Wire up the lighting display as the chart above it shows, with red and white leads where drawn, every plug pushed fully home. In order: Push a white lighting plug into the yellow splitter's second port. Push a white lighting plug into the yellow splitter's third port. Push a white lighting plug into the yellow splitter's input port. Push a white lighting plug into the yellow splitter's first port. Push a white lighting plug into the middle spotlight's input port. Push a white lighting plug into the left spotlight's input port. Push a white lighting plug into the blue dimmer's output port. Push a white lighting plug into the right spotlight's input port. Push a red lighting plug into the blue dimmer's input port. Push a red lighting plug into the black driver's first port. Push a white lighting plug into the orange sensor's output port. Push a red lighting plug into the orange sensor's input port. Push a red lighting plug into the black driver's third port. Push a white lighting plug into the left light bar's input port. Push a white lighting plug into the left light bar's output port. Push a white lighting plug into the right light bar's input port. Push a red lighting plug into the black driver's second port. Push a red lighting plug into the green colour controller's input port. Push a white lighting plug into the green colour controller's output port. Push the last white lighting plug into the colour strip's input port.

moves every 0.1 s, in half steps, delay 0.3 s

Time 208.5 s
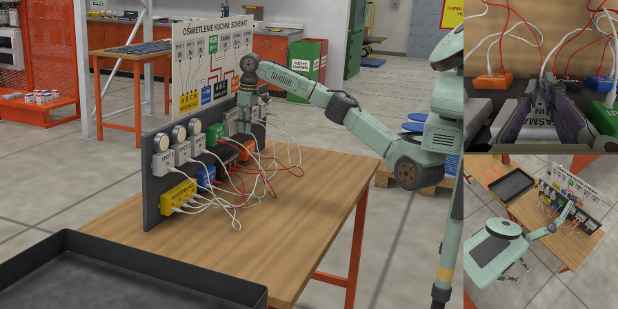C519 R517630709498600501460500408011e599602682

R482500510
R485500508
hold
R493502503
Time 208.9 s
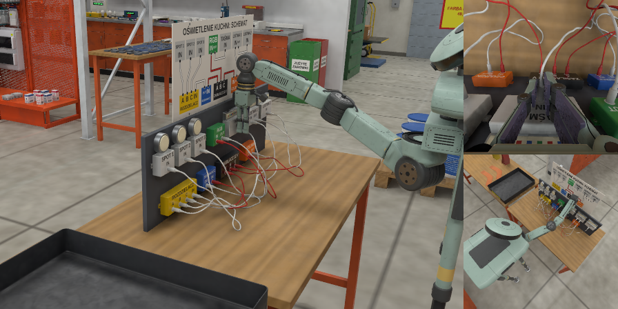C519 R515630710499600501460500408011e594602679

R500502500
hold
R500500500
R500500500
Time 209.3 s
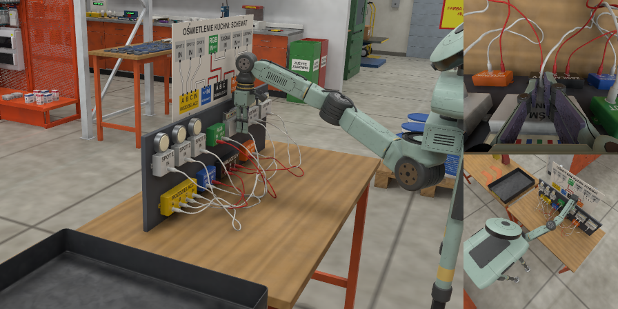C519 R515630710499600501460500408011e593602678

hold
R500500500500500502511
hold
R500500500500500500500
hold
